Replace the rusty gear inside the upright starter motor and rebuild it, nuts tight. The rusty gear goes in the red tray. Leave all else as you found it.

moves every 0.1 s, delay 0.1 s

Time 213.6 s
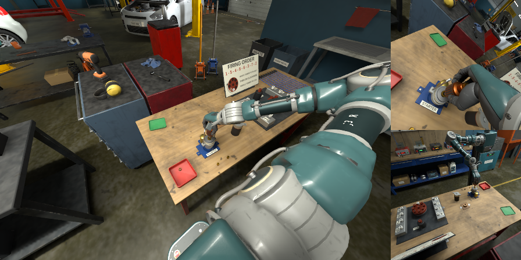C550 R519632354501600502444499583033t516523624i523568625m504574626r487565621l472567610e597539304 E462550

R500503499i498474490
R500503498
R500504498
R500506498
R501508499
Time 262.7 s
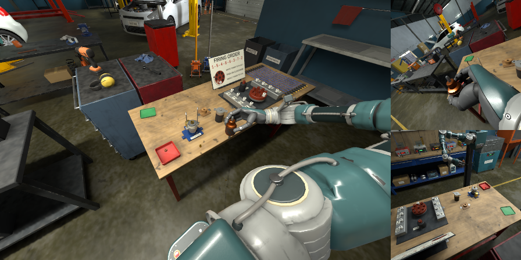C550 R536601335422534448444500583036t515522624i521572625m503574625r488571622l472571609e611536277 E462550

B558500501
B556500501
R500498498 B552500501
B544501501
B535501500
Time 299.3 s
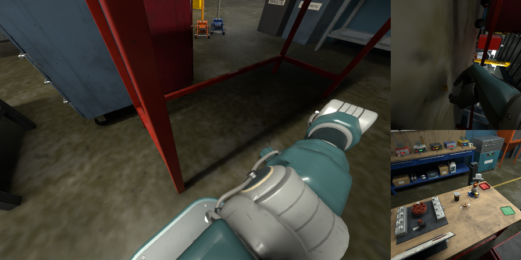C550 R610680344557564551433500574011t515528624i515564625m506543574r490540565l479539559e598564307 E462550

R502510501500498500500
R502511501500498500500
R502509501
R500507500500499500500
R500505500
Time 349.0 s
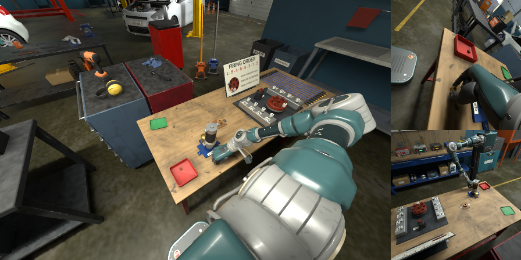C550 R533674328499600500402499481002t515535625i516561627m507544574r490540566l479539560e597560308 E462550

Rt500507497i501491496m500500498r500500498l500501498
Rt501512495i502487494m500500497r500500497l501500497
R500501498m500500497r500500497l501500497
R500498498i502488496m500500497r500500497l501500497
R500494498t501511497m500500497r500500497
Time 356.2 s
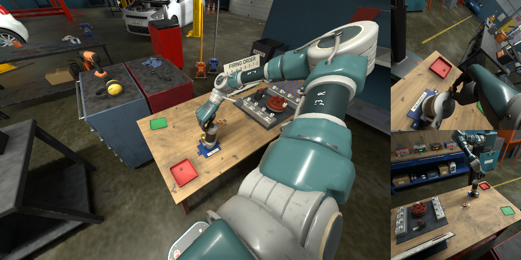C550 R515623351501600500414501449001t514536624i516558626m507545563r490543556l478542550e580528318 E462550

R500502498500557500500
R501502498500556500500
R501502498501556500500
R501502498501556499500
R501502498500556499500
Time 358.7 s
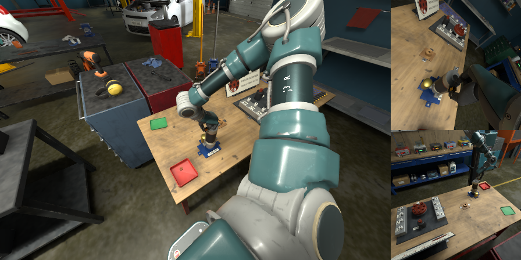C550 R517623351500600500587500549004t518533625i516558626m507545563r490543556l478542550e551518328 E462550

R500500499500442500500t500499499i500503500
R499500500500442500500t499494499i499509500m500500502r500499502l500499501e548501479
R498500499501441500500t498493500i499510500m500498507r500498506l501498505e548499474
R498500498501442500500t498496500i499510500m500499504r500499504l500498504e540494472
R498499498501443500500i499507500m499499506r500498504l501498506e528487473
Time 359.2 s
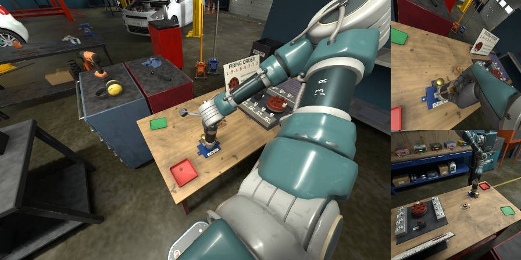C550 R515623351500600499506501600014t516526624i515566625m507544567r490541559l478540553e570517319 E462550

R499499499500443500500i500503500m499501504r500499505
R499499499500442501500i500498500l501500504
R499499498500442501500i500496500m500500502r500501503l500500502
R500498499500443501500i500496500m500500502r500500502l500500502
R500498499500443500500e491503509
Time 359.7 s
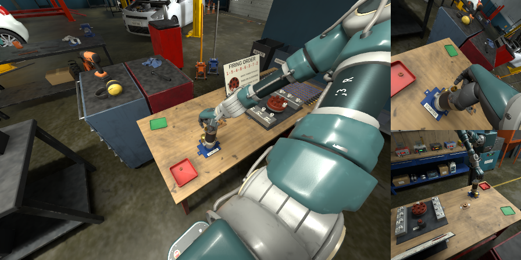C550 R514623350500600500419500559015t516527624i515569625m506544572r490540565l478539559e577511310 E462550

R499498498499442500500m500500502r500500501
R499499497499442500500
R499499498499442501500
R499499498499443501500
R499499497499443500500
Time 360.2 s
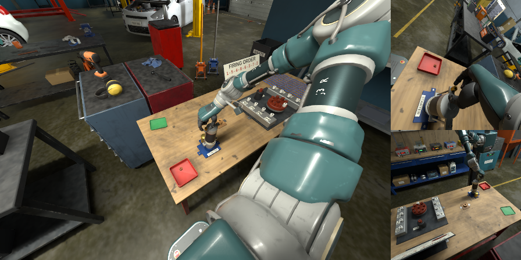C550 R515623351500600501410500456014t516527624i515567625m506544574r490540566l478539560e570517319 E462550

R499499496499443500500
R499499497499442500500
R499499497499443500500
R499499497499443500500
R500499496499443500500
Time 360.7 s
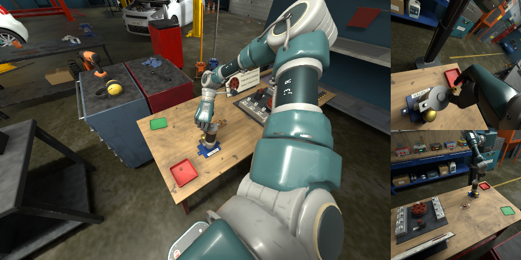C550 R516623351500600501478501402014t516527624i515567625m506544574r490540566l478539560e556521327 E462550

R500499497500443500500e472502507
R501499497500443500500e484504505
R501499498500446500500e491504503
R501499499500465500500
R499499499500486500500
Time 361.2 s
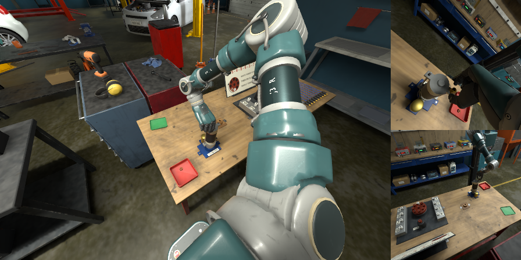C550 R516622351499600500568500426014t516527624i515567625m506544574r490540566l478539560e544521330 E462550

R500499499500498499500
R500500498
hold
Rt499504500i500496500
hold
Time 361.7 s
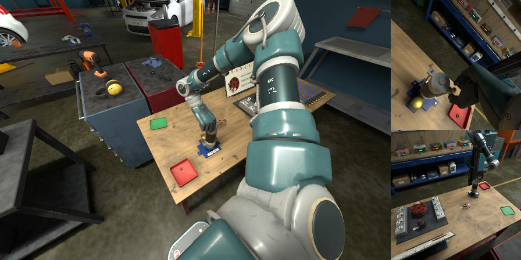C550 R516622351500600500571500430013t516527624i515567625m506544574r490540566l478539560e543521331 E462550

Ri500495500
Rt500503500i500495500
Rt500499500i500495500
Ri500495500
Ri500495500
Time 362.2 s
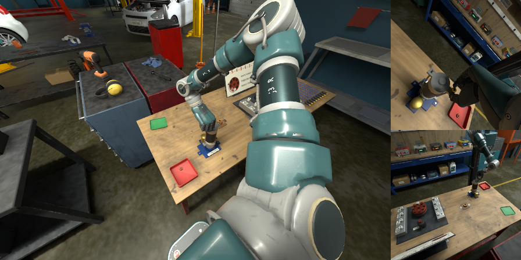C550 R516622351500600500571500430007t515530624i516560626m506544574r490540566l478539560e543521331 E462550

Ri500495500
Ri500495500
hold
Rt501505499i501495498m500500499r500500499l501500499
Rt501510498i502491496m500500497r500500497l501500497
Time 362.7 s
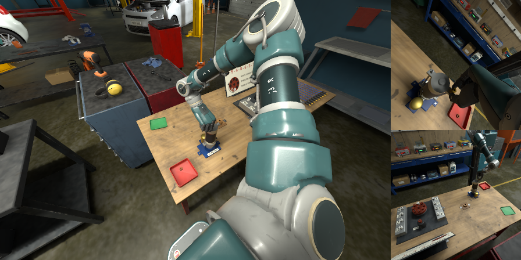C550 R516622351500600500571500430005t515529624i516555626m506544574r490540566l478539560e543521331 E462550

Rt501513496i502487494
Rt501512497m500500497r500500497l501500497
R500499499501512500500i502487495m500500497r500500497l501500497
R499499499501533500500m500500497
R499499499500550501500m500500497r500500497l500500498
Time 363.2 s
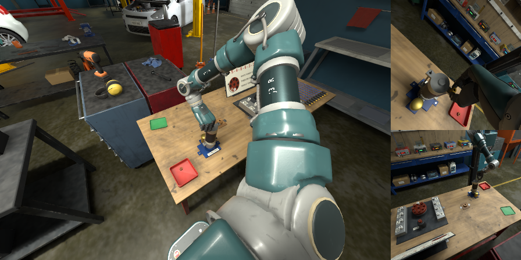C550 R516623351500600500564500423003t514532624i516555625m506544570r490540562l479539555e543521331 E462550

R499499499500557501500m500500497r500500497l500500498
R500499500501558500500
R500499500501558499500m500500497r500501498l500501498
R500499500501558500500
R500499500501558500500e549505481
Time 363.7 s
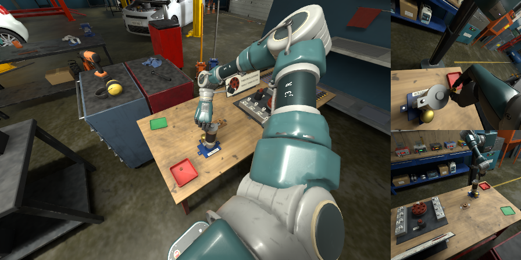C550 R516623351501600500472500404002t513533624i516555626m506544566r490540558l479540553e558524329 E462550

R501499500501559500500t504510497m500501498r500501499l500501499
R501499500501559500500
R500499500501559500500
R500499499501558500500m500500499r499501499l500501499
R501499499501558499500
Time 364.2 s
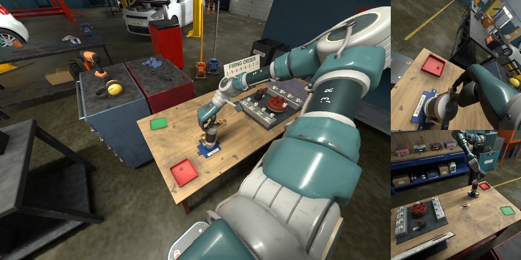C550 R514623351500600499404500472002t515533623i516556626m506545563r490541557l478541551e579524317 E462550

R501500499501558499500
R502500498501559499500
R502499498501559499500
R502500498501558499500
R502500497501558499500
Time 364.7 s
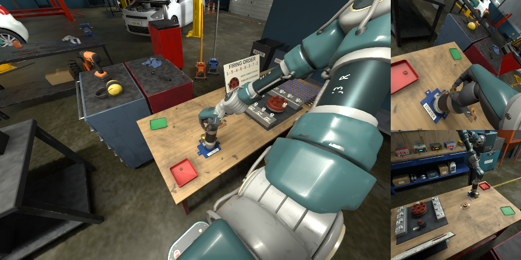C550 R514623351499600499425500566002t515533624i516556626m506545563r490542556l478542551e575509310 E462550

R502500497501558499500
R502500497501558499500e475505518
R501500496500558499500e487519521
R501500496500557500500e489526523
R501500496499557499500e482525524
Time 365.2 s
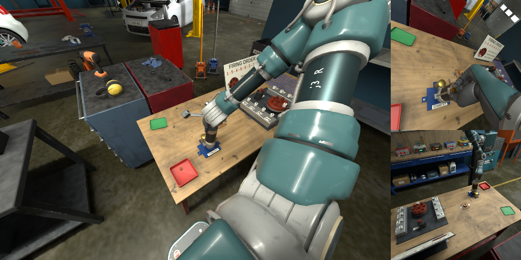C550 R515622351499600500515500599003t516533624i516556626m506545563r490542556l478542551e563508317 E462550

R500500495499557499500e472518521
R499500496499558500500e476520519
R499500496500558500500e481521517
R499500496499546500500t500510497r500501499e487517512
R499500496499524500500
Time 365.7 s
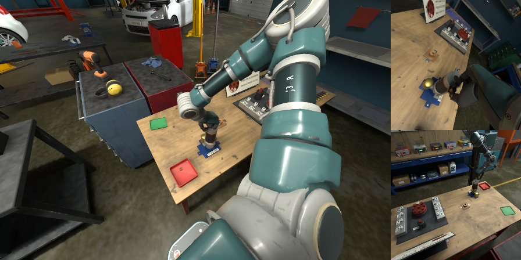C550 R516622351500600501591500541003t516533624i516555626m506545563r490542556l478542551e552518327 E462550

R499500497500507500500
hold
hold
R499500498499498501500t500507498i502490496
R499500498499493501500t500502499i501496499
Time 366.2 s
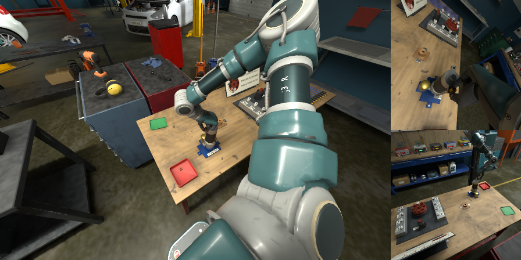C550 R516622351500600500596500529003t516533624i516556626m506545563r490543556l478542551e550520329 E462550

R500500498500474500500t500499500i500501500
R500500498501454500500t500498500
R500500498500442500500t500498500i500501499
R500500499500440500500t500497500i500501499
R499500500500441500500t500494500i499506499m500500502r500499501l500499501e550501478
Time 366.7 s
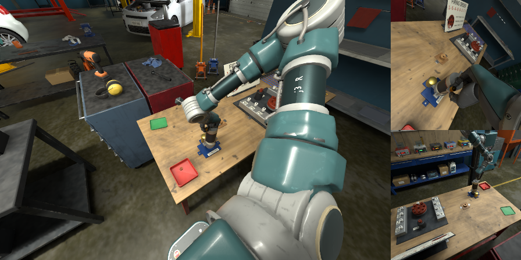C550 R516623351500600499561500579006t516531623i516559626m506545563r490543556l478542551e558518326 E462550

R498499499500441501500i499509500m500501504r500499502e548498472
R497499499500441500500t499498501i499509500m500499505r500498506l500499504e539491471
R498499498501441500500i500504500m500498507r500499505l501499504e527485472
R499499499501442500500m500498506l501499506
R500499499500442501500i500499500m500501503r500498503
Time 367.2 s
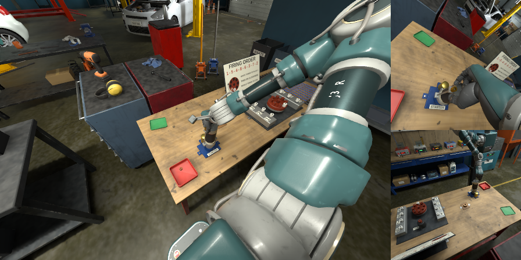C550 R514623351500600500464500593015t515526624i515568625m507544570r490541561l478540555e577515314 E462550

R500499499500442501500m500500502r500499503l501499504
R500499499500441501500i500499500m500500502r500499503l500500502
R499499499500441500500e488503512
R499499499499441500500m500500502r500500502
R500499498499442500500r500501501
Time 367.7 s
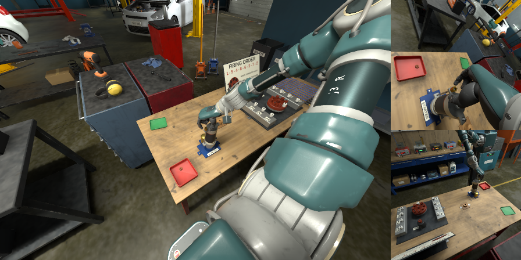C550 R514623351500600501402500519014t515526625i515567625m507544573r490539565l478539559e575510312 E462550

R500499498499442500500
R499499497499441500500
R499499497499441500500
R499499497499441500500
R499499497499442500500
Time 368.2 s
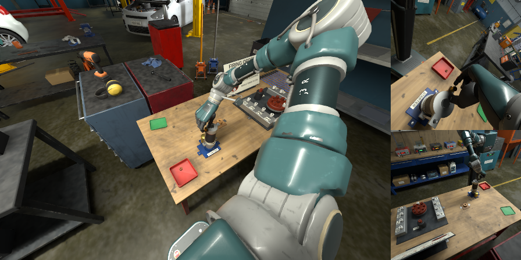C550 R515623351500600501432501426014t515527625i515567625m507544574r490540566l478540559e564518323 E462550

R499499497499442500500
R500499496499442500500
R500499497499442500500e469505509
R501500497499442500500e479507507
R501500498500442500500e485504504
